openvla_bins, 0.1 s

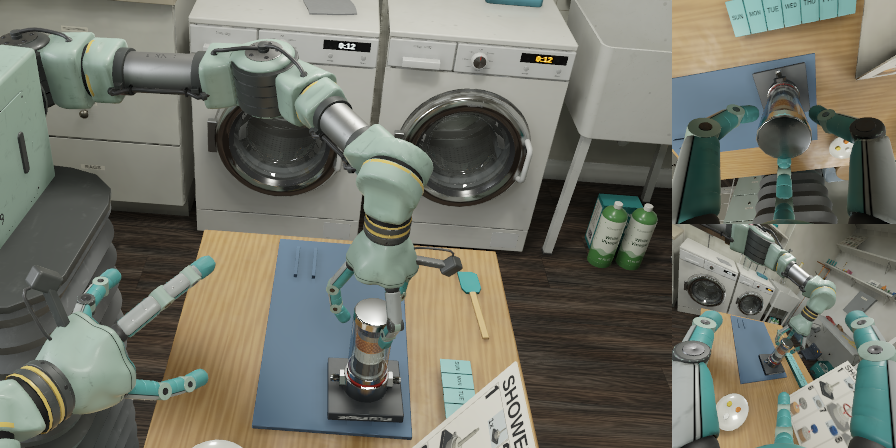R -173 88 799, 51 -37 77, 85 36 -39, 142, tips 0 -82 147, 71 41 147, -71 41 147. L 53 131 1079, -8 81 59, 32 58 -75, 65, tips 0 40 147, 35 -20 147, -35 -20 147. Camera 899, 7 -80 -59

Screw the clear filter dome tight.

128 128 128 128 128 128 255 128 128 128 128 128 128 128 128 128 128 128 128 131 95 104 117 128 128 128 128 128 128 128 128 128
